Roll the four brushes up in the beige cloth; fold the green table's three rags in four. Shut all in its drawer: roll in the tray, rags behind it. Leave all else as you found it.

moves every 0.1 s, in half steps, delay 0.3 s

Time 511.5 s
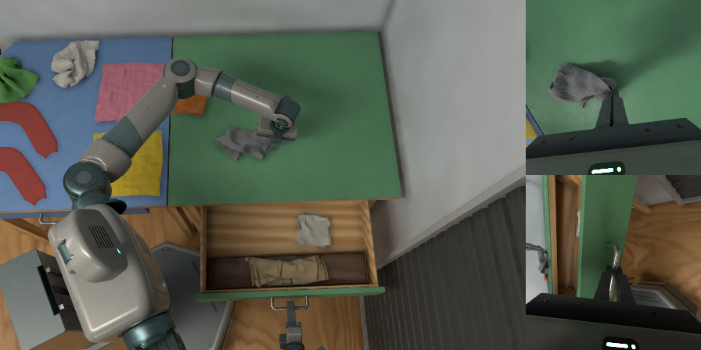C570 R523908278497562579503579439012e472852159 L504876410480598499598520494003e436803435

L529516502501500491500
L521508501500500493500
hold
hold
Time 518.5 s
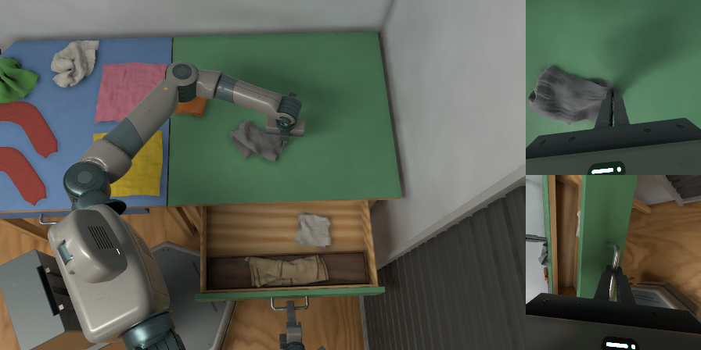C570 R523908278497561579503579439012e472852159 L515883417496600501600504492004e435806435

hold
hold
hold
L492498502497498501500
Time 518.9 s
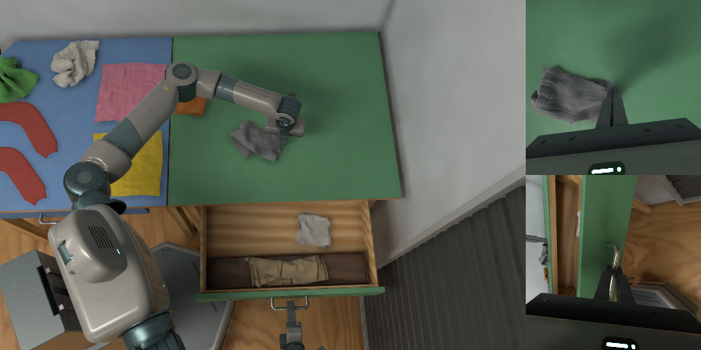C570 R523908278497561579503579439012e472852159 L514882417494600501600506492002e435806435

L490488501497498498500
L487474501498500496500
L488462500499500494500
L487452498
L484448499501500498500
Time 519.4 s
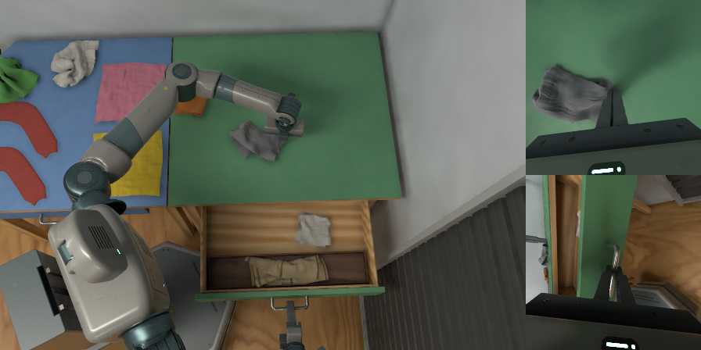C570 R523908278497561579503579439012e472852159 L513882417494600500600506493002e434806436

L479442499502502501500
L472438499501504503500
L468432498501506503500e485464512
L463428498501506503500e479460515
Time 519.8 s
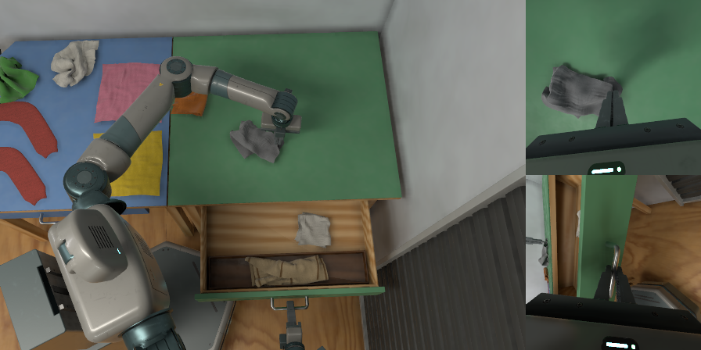C570 R523908278497561579503579439012e472852159 L511874417497600500600503492002e431802438

L463426498502506501500e479456515
L464424496502506501500
L466418497504506498500
L466412494504508493500
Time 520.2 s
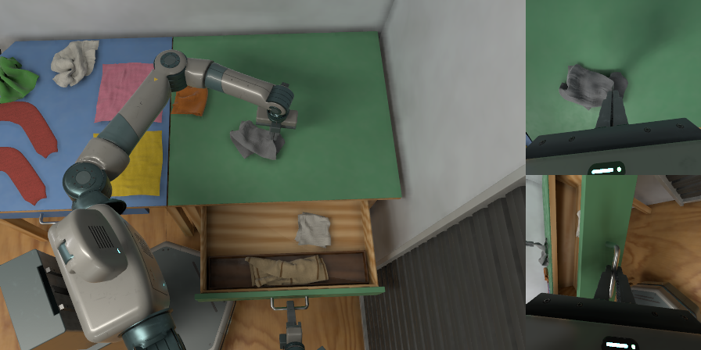C570 R523908278497561579503579439012e472852159 L506863416496600501599504489002e427796441

L464404496510510485500
L463400495512512477500
L464396493516514472500
L467396493517514470500
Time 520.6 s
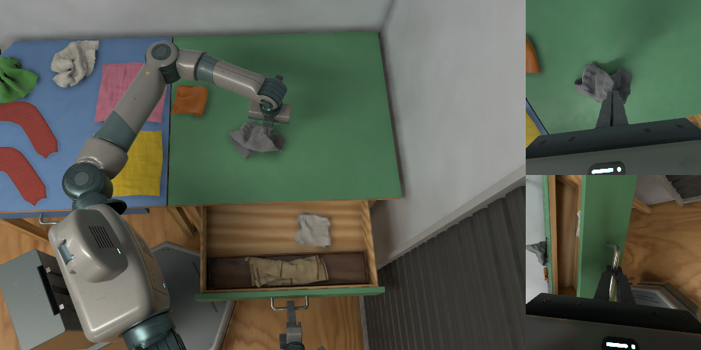C570 R523908278497561579503579439012e472852159 L500848416500600505599501485002e421789443

L470400490517514470500
L474404493517514473500e449458512
L477412492515512477500
L480416494515512481500
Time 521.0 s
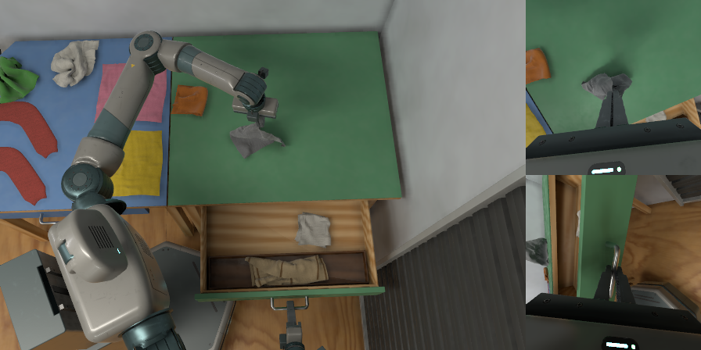C570 R523908278497561579503579439012e472853159 L495831415517598514596487476002e411782447

L481422492515512484500
L483426494515512484500
L484428492517510485500
L485430493516510487500
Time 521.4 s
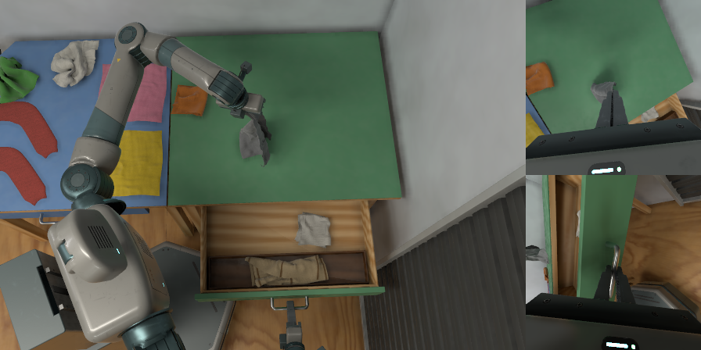C570 R523908278497561579503579439012e472852159 L491816414530593521592477468002e405776448

L487434491515510488500
L488436492515512488500
L491440492514510490500
L493446493515510491500
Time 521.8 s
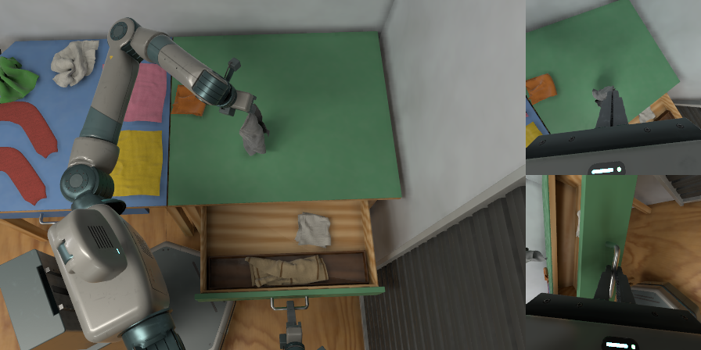C570 R523908278497561579503579439012e472852159 L489806413538589526588474461002e402771448

L495462492
hold
hold
hold
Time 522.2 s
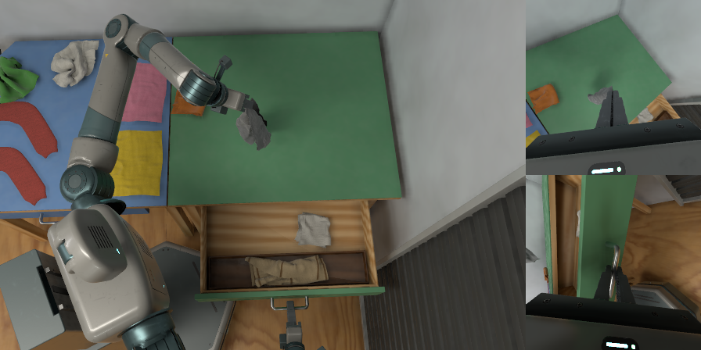C570 R523908278497562579503579439012e472852159 L488797411545584531584472454002e401767447

hold
hold
hold
hold
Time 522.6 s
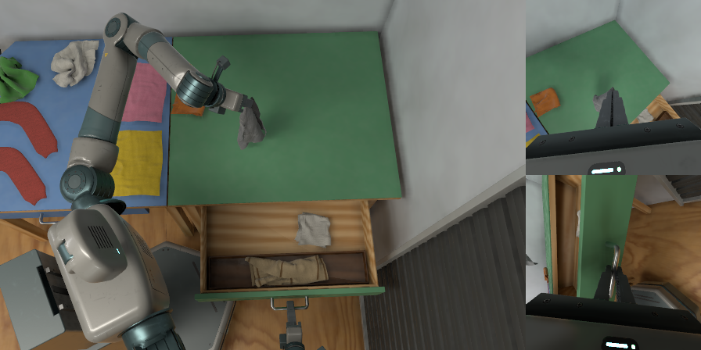C570 R523908278497562579503579439012e472852159 L488795411545583532584472453002e402767447

hold
hold
hold
hold
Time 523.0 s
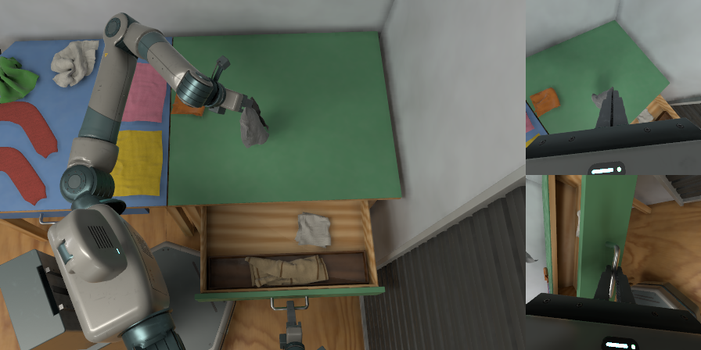C570 R523908278497562579503579439012e472852159 L488795411545583532584472453002e402767447

hold
hold
hold
hold
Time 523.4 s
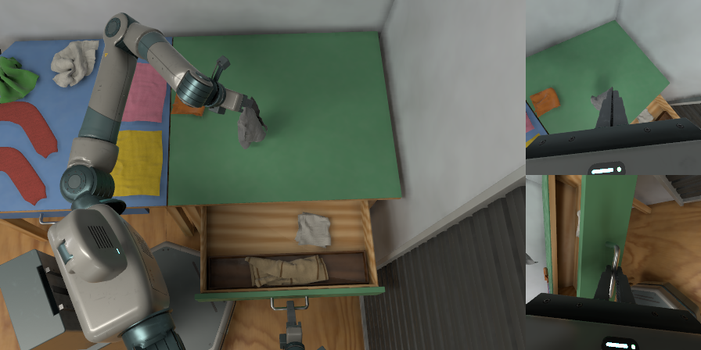C570 R523908278497562579503579439012e472852159 L488795411545583532584472453002e402767447

hold
hold
hold
hold
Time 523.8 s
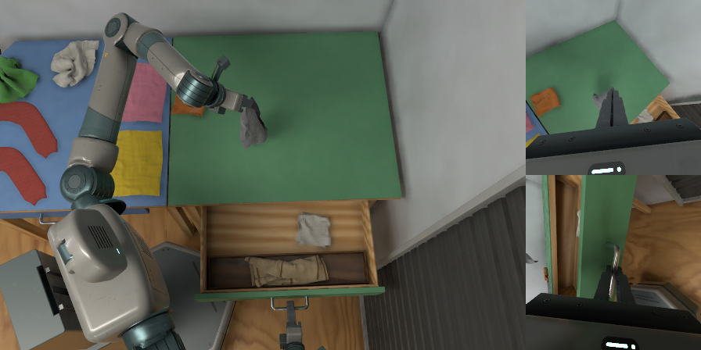C570 R523908278497562579503579439012e472852159 L488795411545583532584472453002e402767447

hold
hold
hold
hold
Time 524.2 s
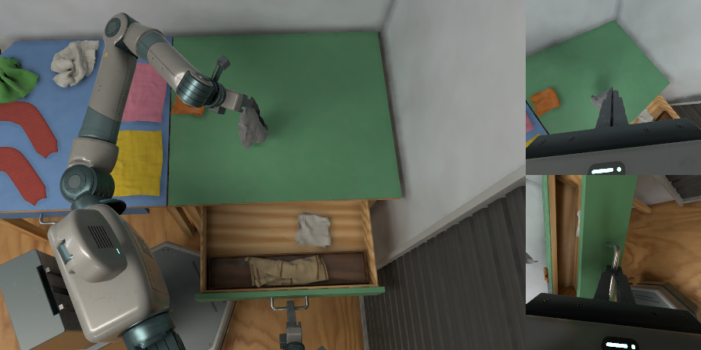C570 R523908278497562579503579439012e472852159 L488795411545583532584472453002e402767447

hold
hold
hold
hold
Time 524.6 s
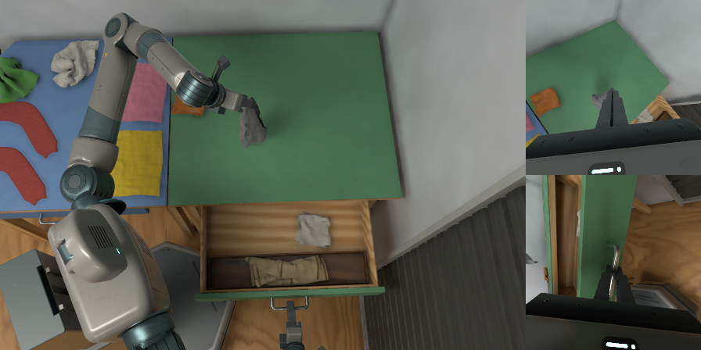C570 R523908278497562579503579439012e472852159 L488795411545583532584472453002e402767447

hold
hold
hold
hold
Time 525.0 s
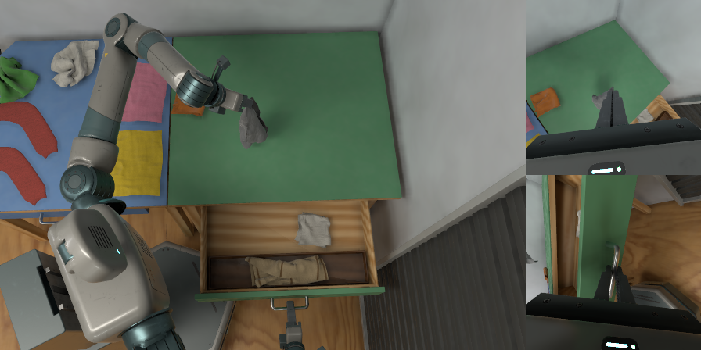C570 R523908278497562579503579439012e472852159 L488795411545583532584472453002e402767447

hold
hold
hold
hold
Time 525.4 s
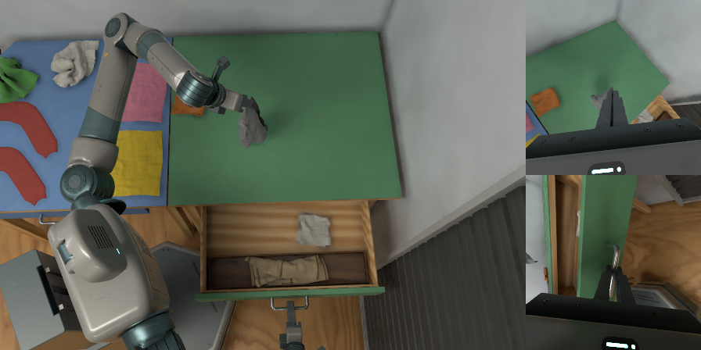C570 R523908278497562579503579439012e472852159 L488795411545583532584472453002e402767447

hold
hold
hold
hold
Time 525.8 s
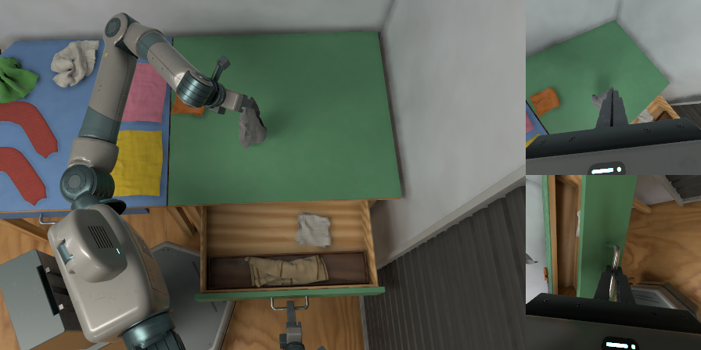C570 R523908278497562579503579439012e472852159 L488795411545583532584472453002e402767447

hold
hold
hold
hold
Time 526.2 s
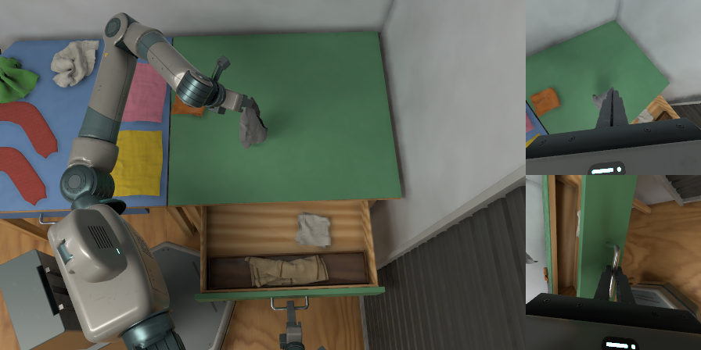C570 R523908278497562579503579439012e472852159 L488795411545583532584472453002e402767447

hold
hold
L485500464e510484495
L472504429497500501500e520464487
L462510404496498502500e531450482
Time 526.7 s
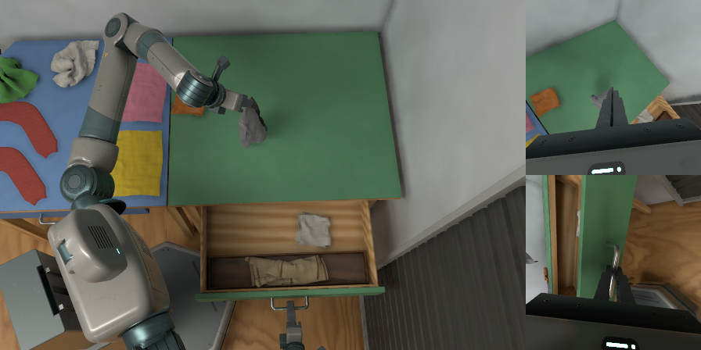C570 R523908278497562579503579439012e472852159 L488795411545583532584472453002e402767447

L462516404494498506500e537454479
L466522421493496507500
L471528438490496508500
L473534456489496510500
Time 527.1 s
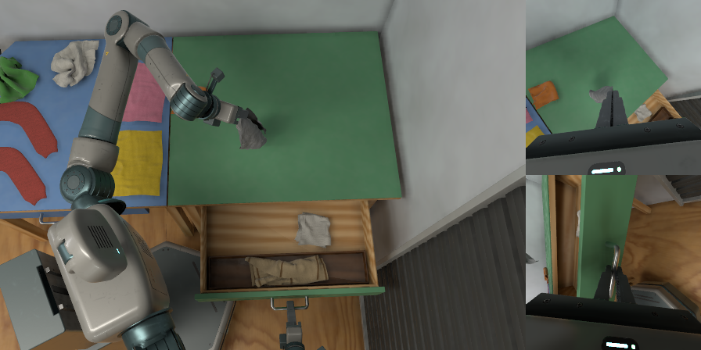C570 R523908278497562579503579439012e472852159 L483797398545584531584472454002e406760445

L477542469486494510500
L481552478487494513500
L485560486487492513500
L491562499486494515500
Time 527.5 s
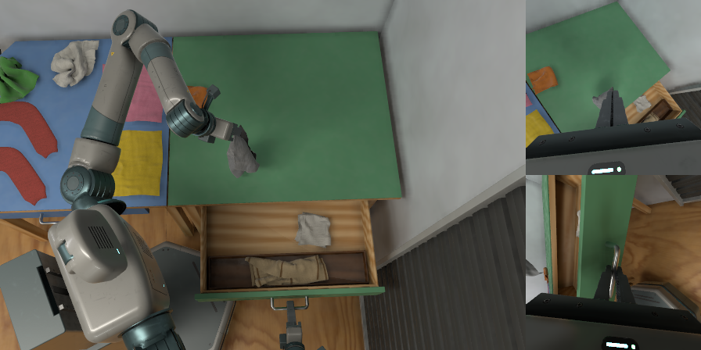C570 R523908278497562579503579439012e472852159 L479803389539588527587474459002e411759443

L498562513486494515500
L504558534486494515500
L509558551486494515500
L512558565487496516500
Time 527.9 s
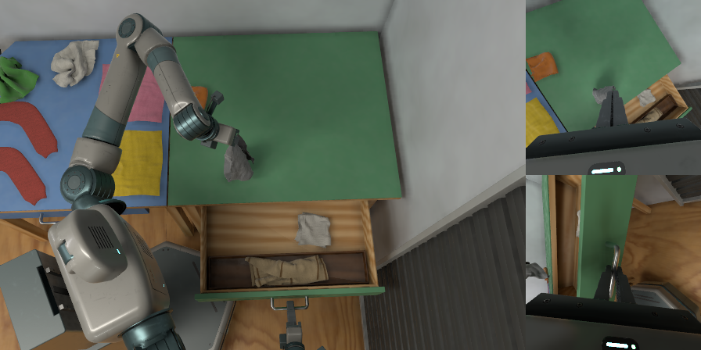C570 R523908278497561579503579439012e472852159 L478813389531593522590478463002e412765444

L514558574486496517500
L515558576487496516500
L515558576490496515500e475532510
L512560573491496513500e481530507
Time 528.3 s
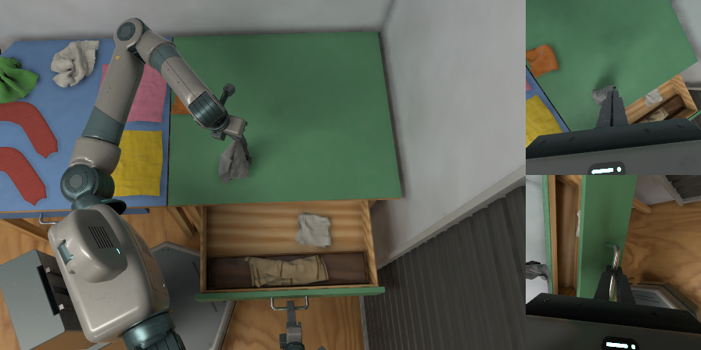C570 R523908278497561579503579439012e472852159 L480823398521597514593484467002e406773447

L512562570491496513500
L511566567491496513500
L513566568491496513500
L512568570492496512500
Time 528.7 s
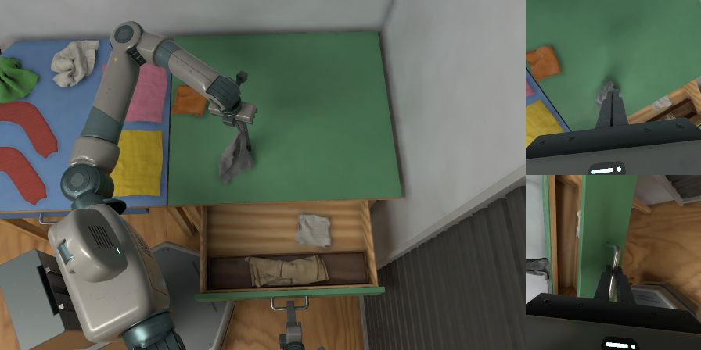C570 R523908278497561579503579439012e472852159 L483834412511599508595492471002e402779449

L510566569492496512500
L510566569493498510500
L511564567493498510500
L512562565495500508500
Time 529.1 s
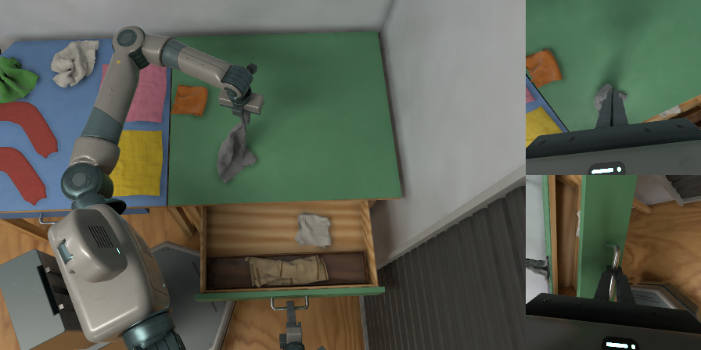C570 R523908278497561579503579439012e472852159 L485844422504600503596497473002e402785449

L512560565495500508500
L511560564495500508500
L512558563496500507500
L513558561497500508500
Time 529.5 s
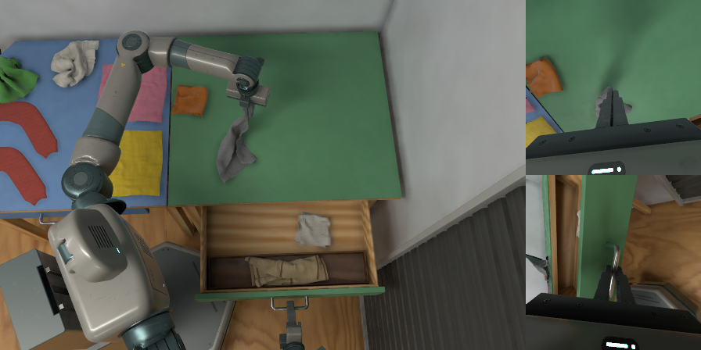C570 R523908278497561579503579439012e472852159 L487857435498600498596502473002e404790449

L513554561498500506500
L512552558498500506500
L511546557497500505500
L510542554497500505500
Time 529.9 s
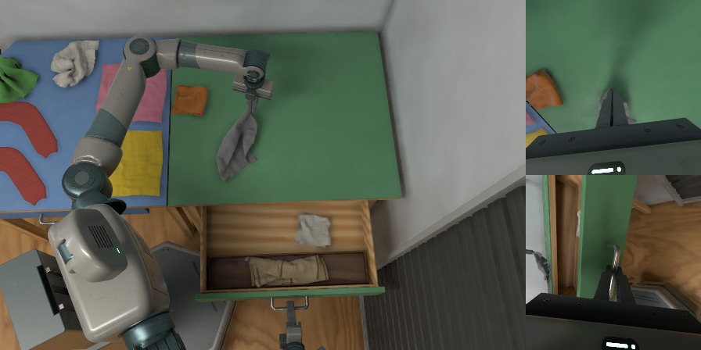C570 R523908278497562579503579439012e472852159 L489867445493600495596505473002e408794448

L511538550
L512532548499500504500
L511528545
L509526544501498503500
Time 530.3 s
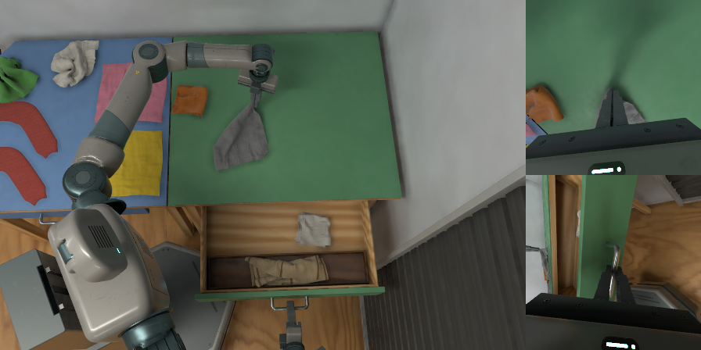C570 R523908278497562579503579439012e472852159 L491873454491599493596507473002e413798446

L507524540499498502500
L506514528
L503506514
hold
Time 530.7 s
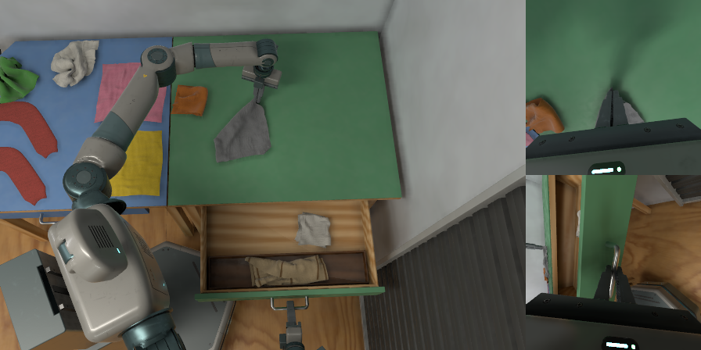C570 R523908278497562579503579439012e472852159 L493878461489599492596509473002e419800444

hold
hold
hold
hold
hold
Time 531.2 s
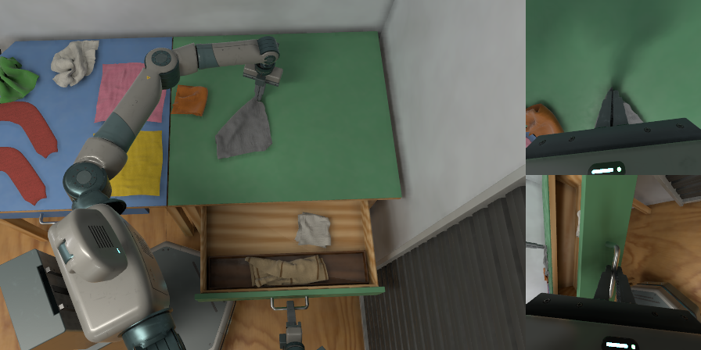C570 R523908278497562579503579439012e472852159 L494879463489599492596509474002e420801443

L501496498
hold
hold
L498498499
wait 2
R498498499499500502511 L498498499499496494500
R498498499499500502533 L498496499496490488500
L498496499492486483500
R498496496 L497496498490486479500
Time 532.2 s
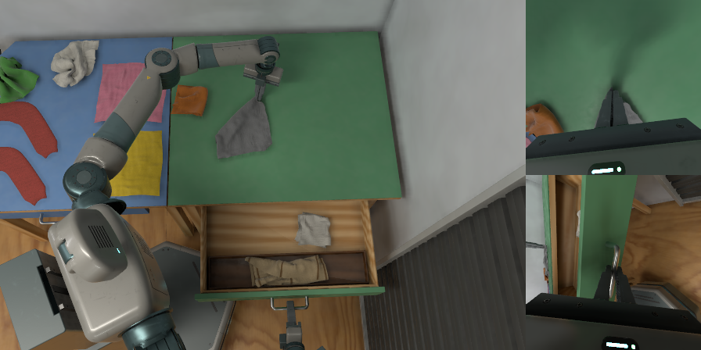C570 R523908278497562579503579439012e472852159 L494879463489599492596509474002e420801443

R499486480 L496496499490484479500
R500474460 L498496499490484479500
R502456442 L498496499490484479500
R502444439 L498496499490484479500
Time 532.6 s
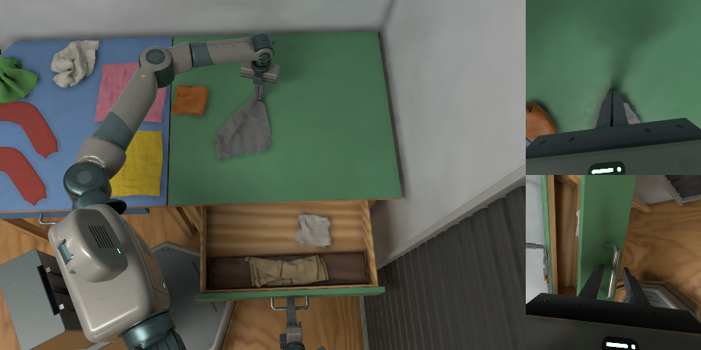C570 R523908277497562578502579438045e472851159 L494879463499599487598498480002e412802446

R500434457497498498500 L498496499490484479500
R499428480494494494500 L498496499490484479500
R499420502486490489500 L498498499490486479500
R500414512481484485500 L498498499490486479500
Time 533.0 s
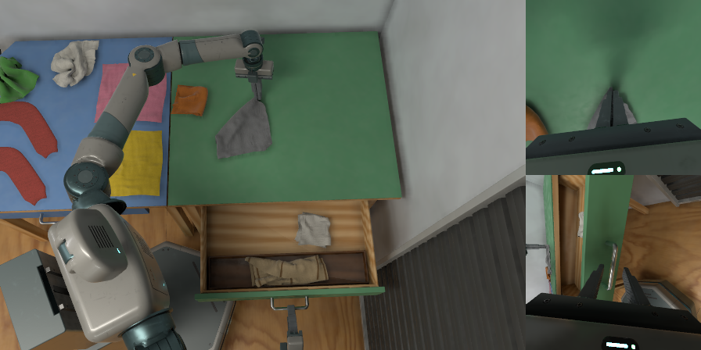C570 R523901269497562578503578438045e471841151 L494878463512598482598486490002e404804448

R498410518474480481500 L497498501490484479500
R500412519472476477500 L498496499490484479500
R499418521472476477500 L497496501491484480500
R497426522475476476500 L499494497490484479500
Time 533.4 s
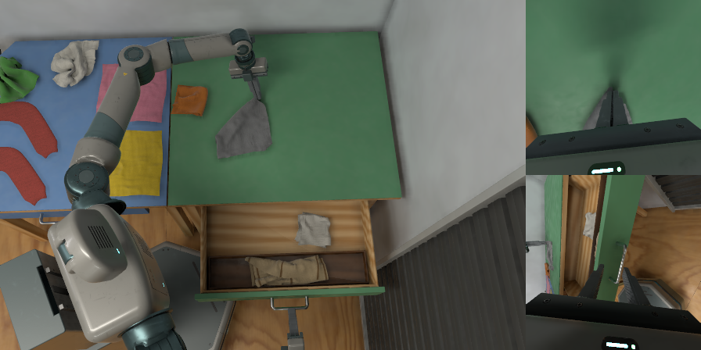C570 R523888269496568573511573432045e481830149 L494878463525594478597474499002e396805449

R497436527478476479500 L498496499490484479500
R496444531480474480500 L499496497490484479500
R494448539480474482500 L498496499491484480500
R492450545480472482500 L498496499491486480500
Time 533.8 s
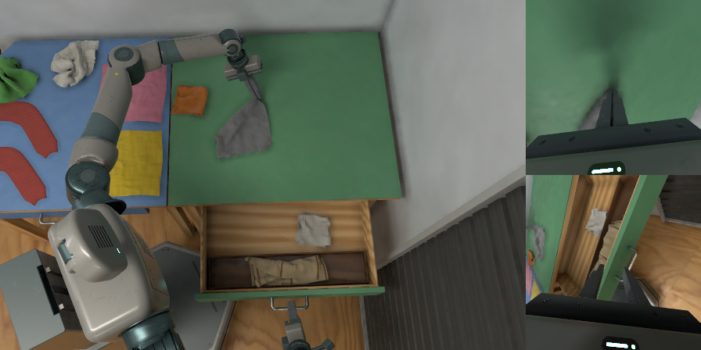C570 R523873273497581559532557424045e493826154 L494878463539589476592462511002e388807449

R488452554482472484500 L497496501493490486500
R489456562483470482500 L498498499
R486458570483470482500
R485462574482468484500
